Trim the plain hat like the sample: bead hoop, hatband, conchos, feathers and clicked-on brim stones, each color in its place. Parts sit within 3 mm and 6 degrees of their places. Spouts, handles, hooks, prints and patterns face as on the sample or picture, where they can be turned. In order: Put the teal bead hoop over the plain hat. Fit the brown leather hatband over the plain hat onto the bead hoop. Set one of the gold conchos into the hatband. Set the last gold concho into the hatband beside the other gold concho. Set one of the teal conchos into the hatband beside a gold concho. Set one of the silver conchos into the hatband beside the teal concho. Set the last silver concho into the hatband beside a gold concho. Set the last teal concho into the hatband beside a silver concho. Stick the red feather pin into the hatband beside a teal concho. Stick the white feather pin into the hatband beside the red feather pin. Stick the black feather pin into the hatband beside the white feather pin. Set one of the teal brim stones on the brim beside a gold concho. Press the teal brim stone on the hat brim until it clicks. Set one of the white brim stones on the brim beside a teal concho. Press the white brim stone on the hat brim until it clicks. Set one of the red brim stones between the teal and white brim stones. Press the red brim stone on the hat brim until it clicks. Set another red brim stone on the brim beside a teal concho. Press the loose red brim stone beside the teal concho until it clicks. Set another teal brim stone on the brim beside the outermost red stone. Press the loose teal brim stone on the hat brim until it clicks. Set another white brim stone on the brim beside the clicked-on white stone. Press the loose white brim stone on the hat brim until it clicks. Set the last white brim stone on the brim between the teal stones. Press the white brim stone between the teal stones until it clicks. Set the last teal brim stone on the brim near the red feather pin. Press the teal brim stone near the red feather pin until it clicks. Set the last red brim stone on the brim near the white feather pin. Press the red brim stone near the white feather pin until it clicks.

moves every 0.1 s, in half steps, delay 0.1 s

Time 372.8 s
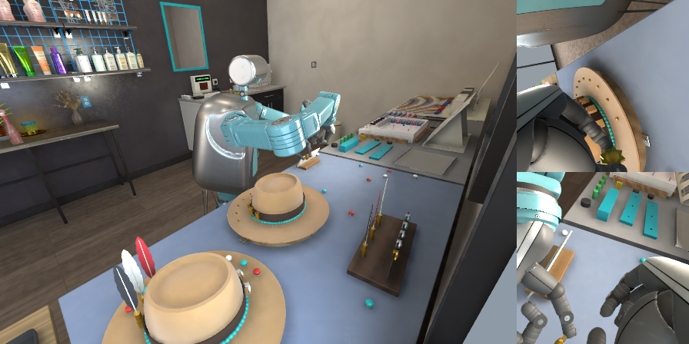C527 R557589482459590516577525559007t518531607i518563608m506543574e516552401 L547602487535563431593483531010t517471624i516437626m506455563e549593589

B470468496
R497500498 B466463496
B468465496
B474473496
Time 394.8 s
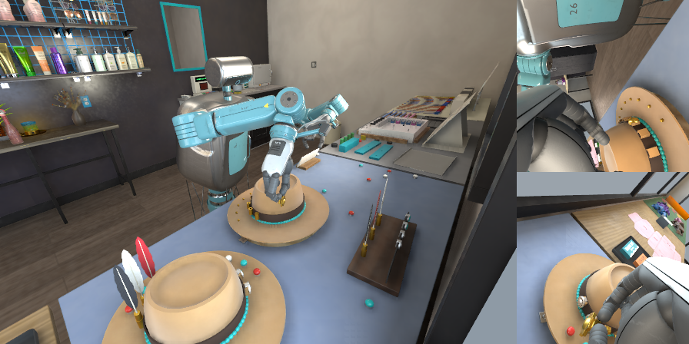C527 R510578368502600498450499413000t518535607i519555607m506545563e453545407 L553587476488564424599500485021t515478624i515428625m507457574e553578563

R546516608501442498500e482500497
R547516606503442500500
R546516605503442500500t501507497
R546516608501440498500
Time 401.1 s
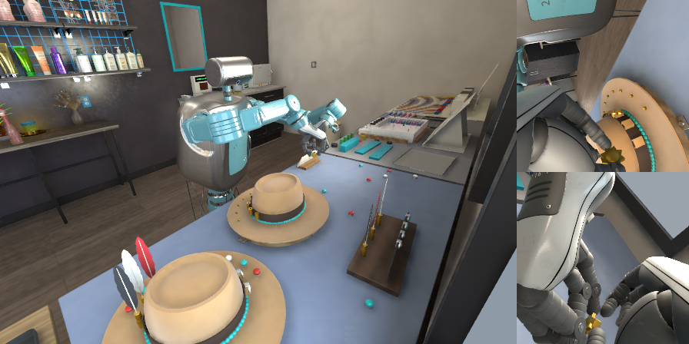C527 R552592465501600507597500478007t518531607i518563608m506543570e474546416 L552593469495563422598489484010t515470624i515435625m507455563e551579560

R500492500 L501496506
R500478497 L498486516
R492464491502496501500 L482482514500494497500
R477458480506490502500 L460484500499484494500
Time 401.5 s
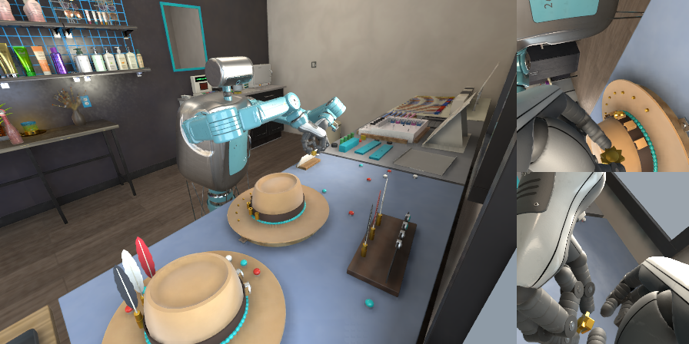C527 R552589465501600508598500478007t518531606i518563608m506543574e474545416 L552591471495563422598488485010t515470624i515435625m507455563e552579562

R457466467512480504500 L435494480500476493500
R437486454518472509500 L416506469500470493500
R421502445523466515500 L402520461499468492500e496514499
R410506439527460518500 L396532458500464490500
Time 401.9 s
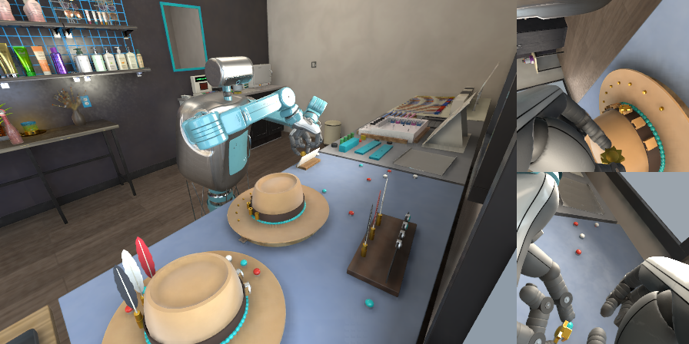C527 R541584458494598517600507494007t518531606i518563608m506543574e463547410 L538591467514562423598483504010t515470624i515435625m507455563e552583565

R410504439525460519500 L394542457502464491500
R415506443521464519500 L396548456502464491500
R428506453517468518500 L401550458502464491500
R440504460512474517500e471506495 L407548460503466492500e465494428
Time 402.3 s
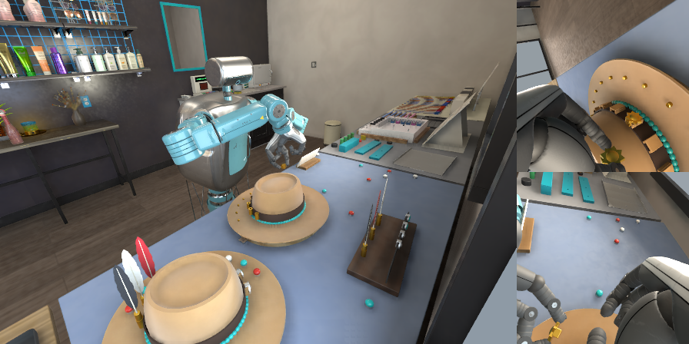C527 R522585446476592530596517523007t518531606i518563608m506543574e446554404 L517600458538561431592475529010t515470624i515435625m507455563e549585559

R455504470509480514500 L418544465502470494500e468472430
R470502480507488510500 L435536470501476496500e470460440
R483502489502492507500 L451528478502482497500e472468451
R494500495500496503500 L467520485502488497500e474488465
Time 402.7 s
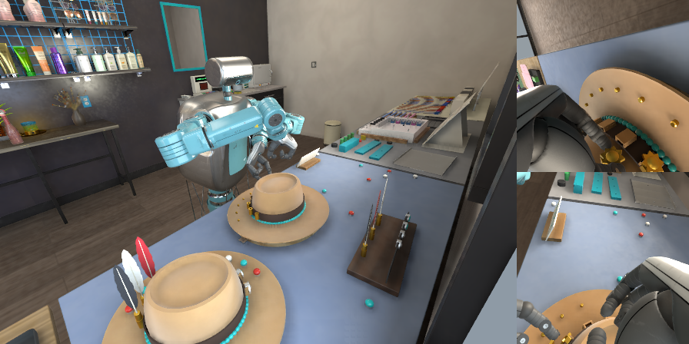C527 R513585441464588532590523537007t518531606i518563608m506543574e440556403 L501609451554560441584470546010t515470624i515435625m507455563e542580544

L480512493501492498500e483500479
hold
hold
hold
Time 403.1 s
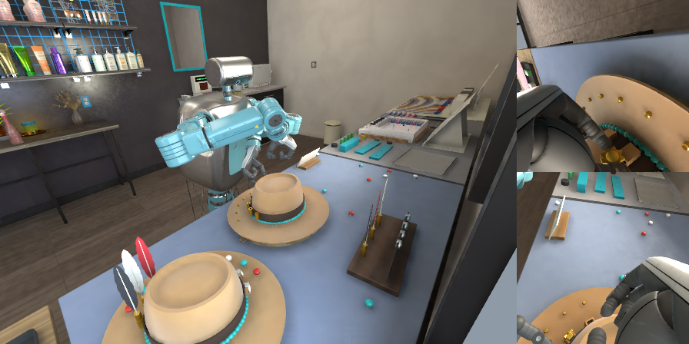C527 R512585440463588531589524538007t518531606i518563608m506543574e440556403 L497611450558560444581469550010t515470624i515435625m507455563e538579539

L501502496498500499500
L503504492497500498500
L503506492495500496500
L503506492
L502504494498500499500
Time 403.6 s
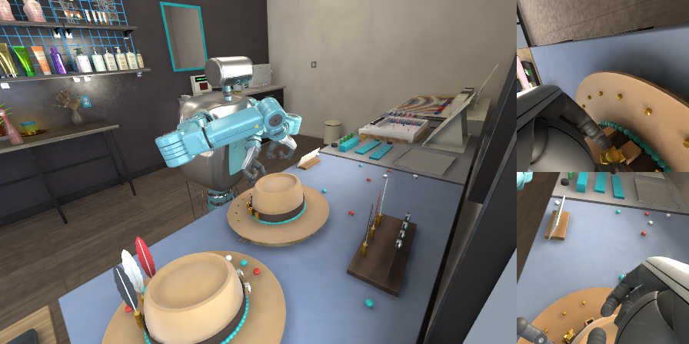C527 R512585440463588531590524538007t518531606i518563608m506543574e441556403 L498611449559558443580469551010t515470624i515435625m507455563e538580539

L502504494
L502504497
L501506498502500501500
L498504499503500502500
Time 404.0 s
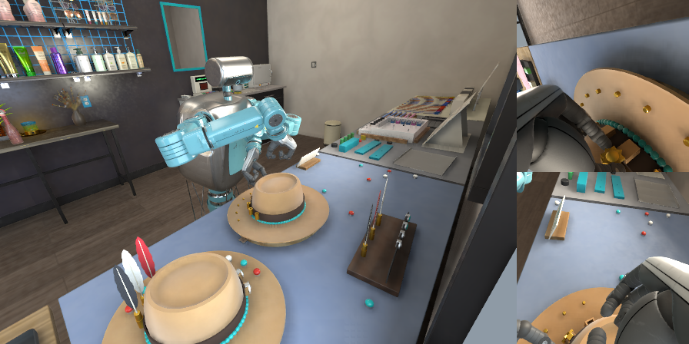C527 R512585440463588531590524538007t518531606i518563608m506543574e441556403 L498612448559557443580469551010t515470624i515436625m507455563e537580539

L497502498504500505500
L500504500495500514500
L505510504487500523500
L505508504488500519500
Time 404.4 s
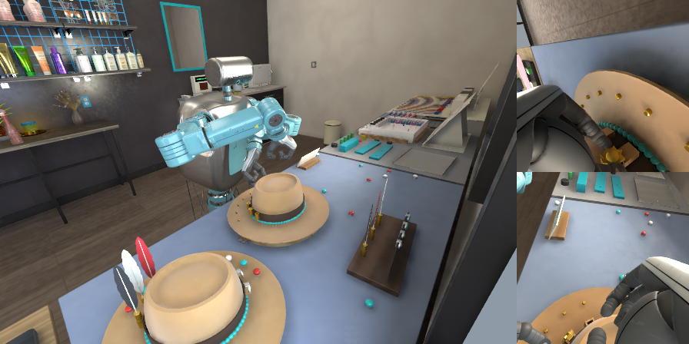C527 R512585440463588531590524538007t518531606i518563608m506543574e441556403 L498613447556560443582473551010t515470624i515436625m507455563e537581539

hold
hold
hold
hold
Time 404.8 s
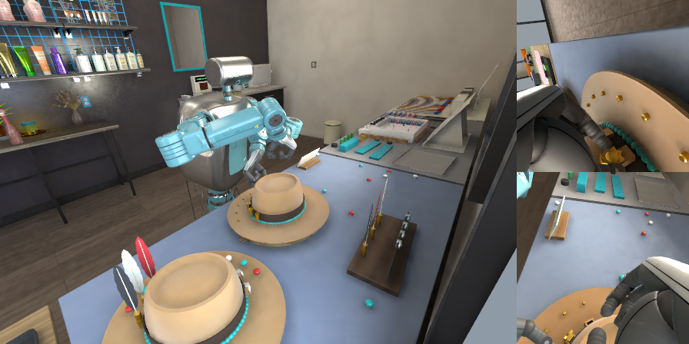C527 R512585440463588531590524538007t518531606i518563608m506543574e441556403 L498614448551561440583482552010t515470624i515436625m507455563e539585543

L503502502496500505500t501484495i503516495
L505504504494500511500t501483495i503517495
L506508505489500517500
L506510505488502519500
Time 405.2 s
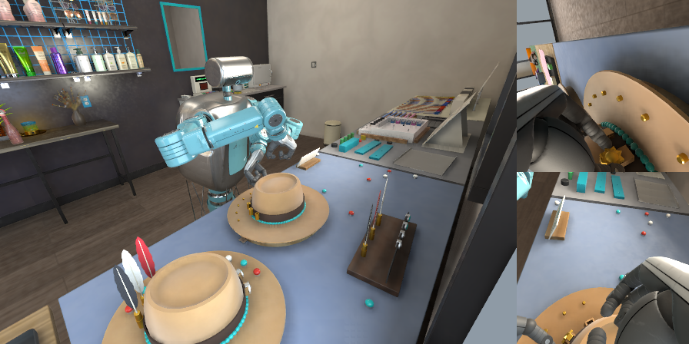C527 R512585440463588531590524538007t518531606i518563608m506543574e441556403 L499614448549562438584486552010t514470624i516435625m507455563e540587545

L506512505489502514500
L504512501493500510500
L501512498497500508500
L500510500498500506500
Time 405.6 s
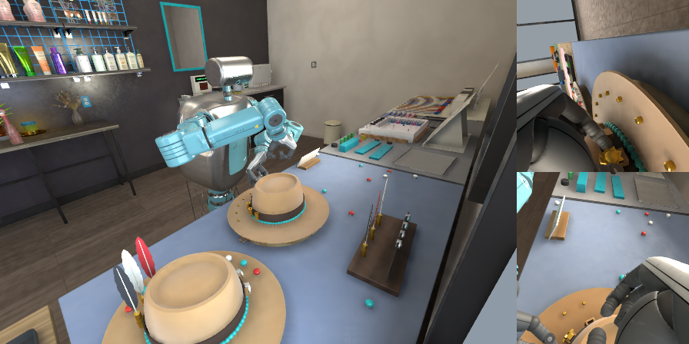C527 R512585440463588531590524538007t518531606i518563608m506543574e441556403 L499616448541562433585500552009t514470624i516435625m507455563e541593550

L500508500498500503500
hold
Lt504483494
hold
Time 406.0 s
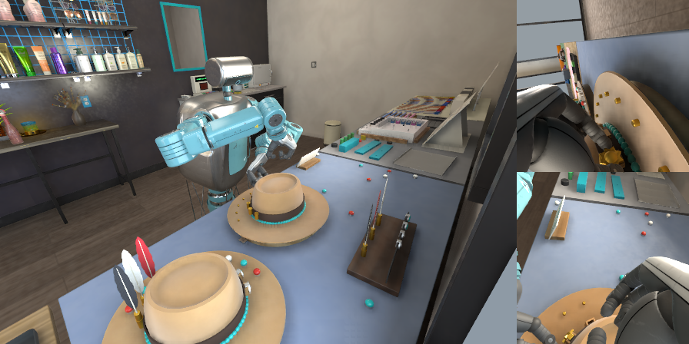C527 R512585440463588531590524538007t518531606i518563608m506543574e441556403 L499617448539562432585503552009t513470624i515435625m507455563e541595551

Lt503487496i502513496
Lt501496499i501505499
Lt500501500i500499500
Lt500501500i500499500
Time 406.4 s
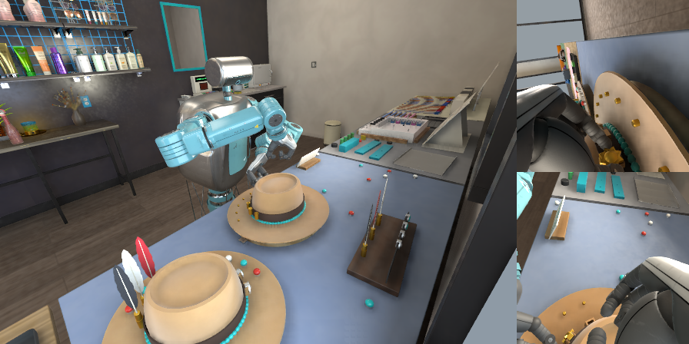C527 R512585440463588531590524538007t518531606i518563608m506543574e441556403 L499617448539562432585503552010t514470624i515435625m507455563e541595551

Lt500502500i500498500
Lt500502500i500498500
Lt500504500i500497500
Lm500500501
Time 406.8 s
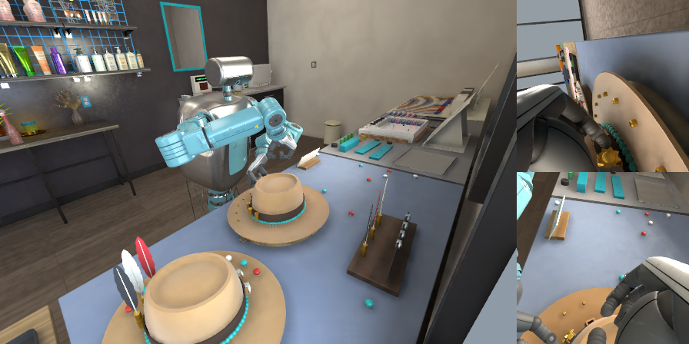C527 R512585440463588531590524538007t518531606i518563608m506543574e441556403 L499618448540562432585503552014t513472624i515432626m507455563e541595551

Lt501503501m500501505
Lm500500506
L499498502t502501500m500500506
L495492506m499500506e504490501
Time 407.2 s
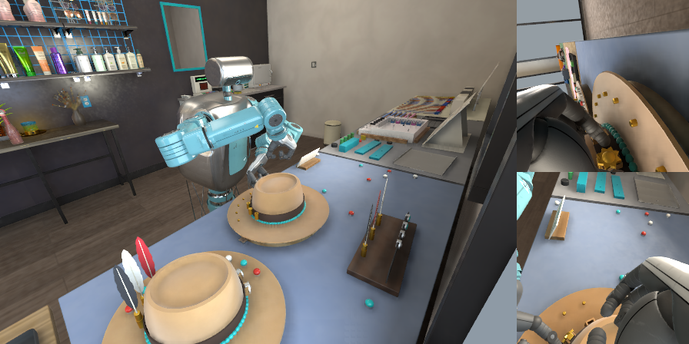C527 R512585440463588531590524538007t518531606i518563608m506543574e441556403 L499618448540562432585503552018t514476625i515430626m507456567e541595551

L493484512m499500502e510480500
L487476520m500500502e515474504
L485474526m500500502e514478505
L485476526
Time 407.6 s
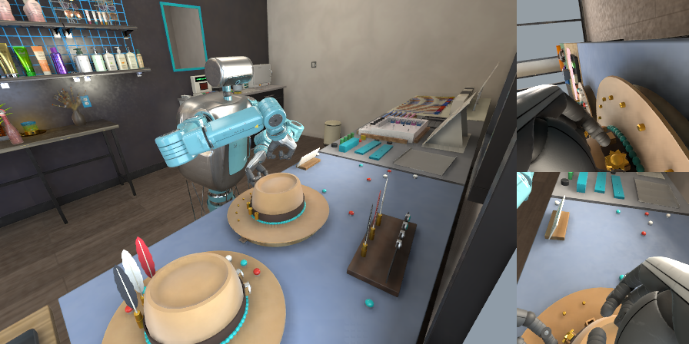C527 R512585440463588531590524538007t518531606i518563608m506543574e441556403 L498615451540562432585503552019t515476624i515430626m506456572e543592552

L488482519
L494490508m500500501
hold
hold
